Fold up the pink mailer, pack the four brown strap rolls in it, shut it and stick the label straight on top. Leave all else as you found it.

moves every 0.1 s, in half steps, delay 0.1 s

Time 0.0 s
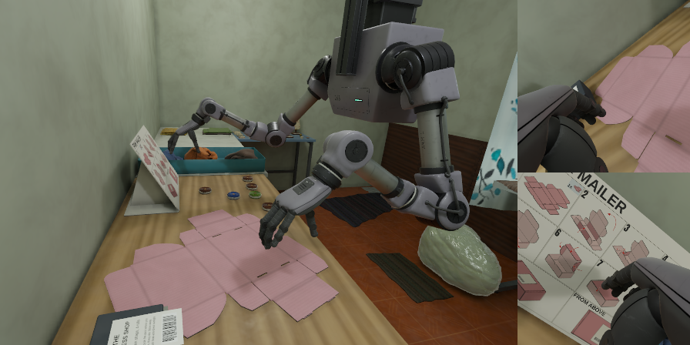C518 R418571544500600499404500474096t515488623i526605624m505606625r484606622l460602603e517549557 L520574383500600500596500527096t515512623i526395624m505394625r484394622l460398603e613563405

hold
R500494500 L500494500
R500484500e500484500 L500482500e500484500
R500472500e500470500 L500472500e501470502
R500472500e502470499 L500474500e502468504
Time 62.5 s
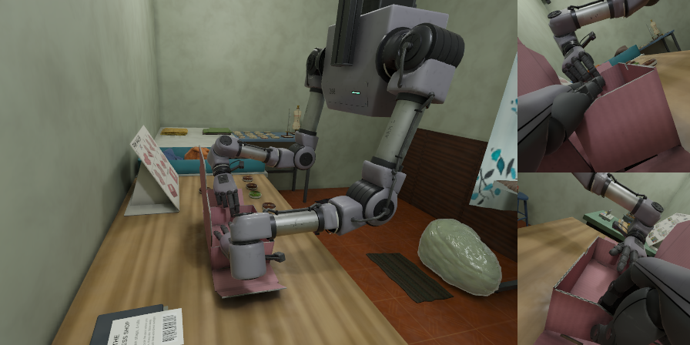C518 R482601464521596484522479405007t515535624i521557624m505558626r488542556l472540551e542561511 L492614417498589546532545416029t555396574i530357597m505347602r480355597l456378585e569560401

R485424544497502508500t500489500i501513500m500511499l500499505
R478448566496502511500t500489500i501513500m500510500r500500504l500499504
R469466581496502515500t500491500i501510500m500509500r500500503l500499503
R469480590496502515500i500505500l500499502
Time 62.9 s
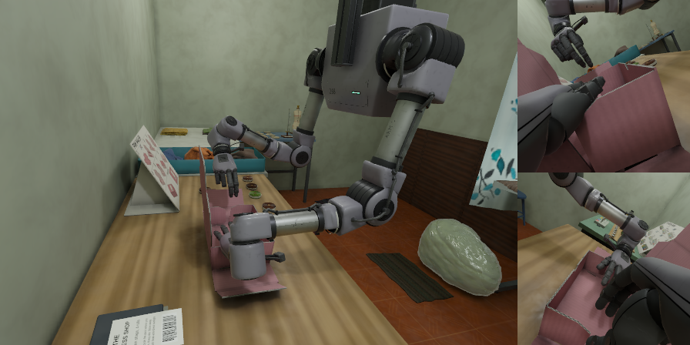C518 R479585472515597482522479405035t515522624i523573625m505572625r489540564l473538557e539561522 L492614417498589547531545416029t555396574i530357597m505347602r480355597l456378585e569560401

R470488587495500513500
R473504588493500508500l500500501 Lt503501501
R476522591492500502500
R479532592491500500500
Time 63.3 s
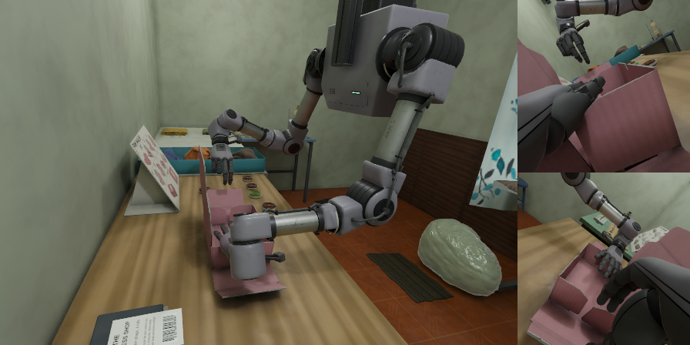C518 R471583490506598479524478406046t514516624i523578625m505578625r489540566l473537559e535553549 L492614417498589547531545416029t556396574i530357597m505347602r480355597l456378585e569560401

R483532581491500500500 Lt503501500
R491522555495502498500
hold
Lt503501500
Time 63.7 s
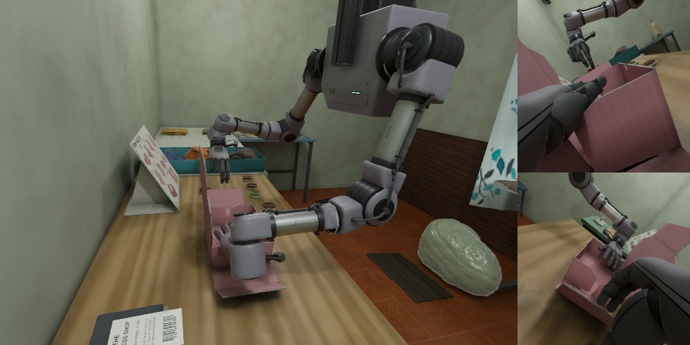C518 R467588506507596473523472407047t514516624i523578625m505578625r489540566l473538560e532544564 L492614417498588547531545416030t557397575i530357597m505347602r480355597l456378585e569560401

Lt502501500
hold
R503506501
R502534499488498497500 Lt500501500
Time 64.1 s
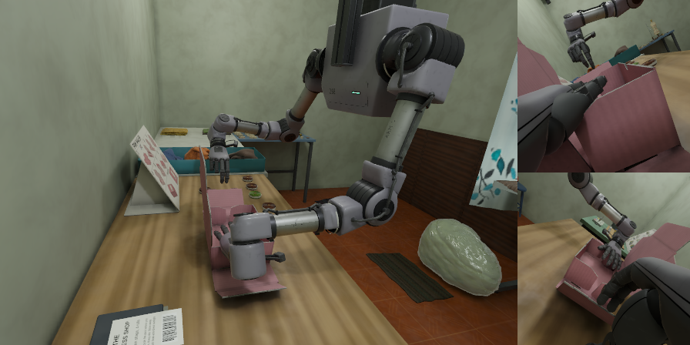C518 R467588506506596473523472407047t514516624i523578625m505578625r489540566l473538560e532544564 L492614417498589546531545416030t557397574i530357597m505347602r480355597l456378585e569560401

R499560498477496493500 L513520505504498503500
R501570493469498490500 L513520505504498505500t500501500
R505560482467498491500 L515520504504498505500t502501500
R514542465467498491500 L516522506503498505500t502500500
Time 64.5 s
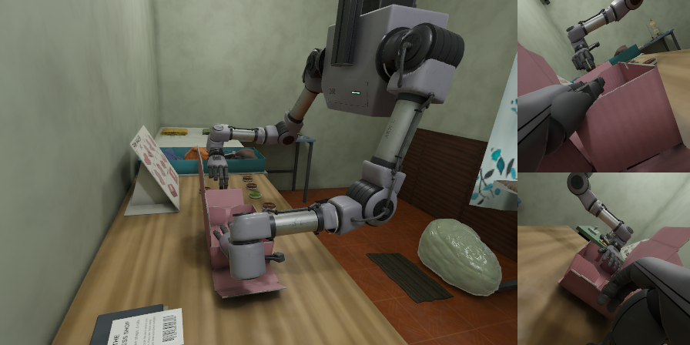C518 R466598504511591459523458412047t514516624i523578625m505578625r489540566l473538560e529548558 L491614416497589546531545416029t554396574i530357597m505347602r480355597l456378585e569560401

R517524448467500491500 L513520505503498505500
R519516442467500491500 L513518505504498505500
R519514442469500490500 L511516504504498505500
R520510440472500493500
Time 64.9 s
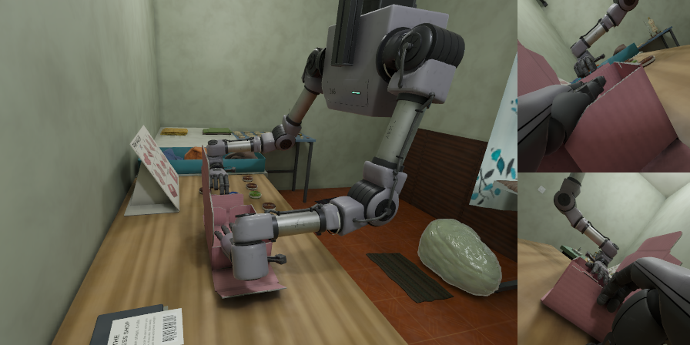C518 R469603494516577438520436426047t514516624i523578625m505578625r489540566l473538560e526551548 L492615417494589545529545416029t556396574i530357597m505347602r480355597l456378585e570560402

R518504439478500495500
R516496444482500495500 Lt499500500
R517488446484500494500i500502500
R514476460487500495500i500501500
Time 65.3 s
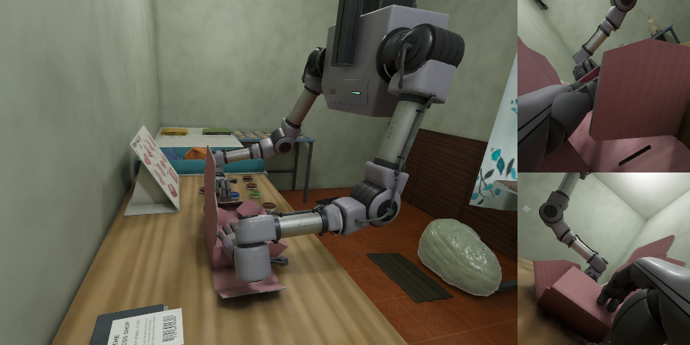C518 R472603482520564425517423439046t514516624i523577625m505577625r489540566l473538560e525554540 L492616417491589546528546416029t556396574i530357597m505347602r480355597l456378585e571560402

R511464471488500497500
R510460475490500498500 L505510502
R511462471492500497500t501501500
R513470461502500499500
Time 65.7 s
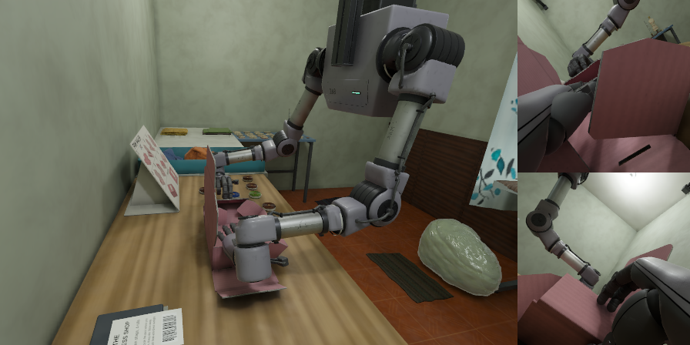C518 R474596474521556420515417446049t514514624i523578625m505578625r489540566l473538560e528555538 L492616417491589546528546416029t555396574i530357597m505347602r480355597l456378585e571560402

R513480456512500503500m500499500
R513492461523500507500t501505500i500498500m500498500
R510502469530500508500t501509499i500496500m500496499r500500498l500500498
R508506474533500509500r500500497
